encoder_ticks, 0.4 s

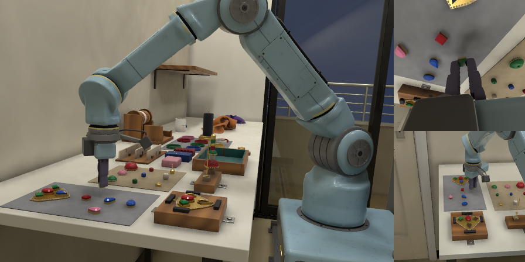R joints -30 40 -16 93 -2 58 -44, 578 187 35, 0 0 -100, 61 -79 0, 12. Torso joints 390. Camera 249 827 253, 19 -97 -14, -98 -20 5
1702,2498,1866,3104,2023,2709,1548,12,390

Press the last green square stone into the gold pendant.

1658,2402,1864,3219,2003,2687,1571,0,390
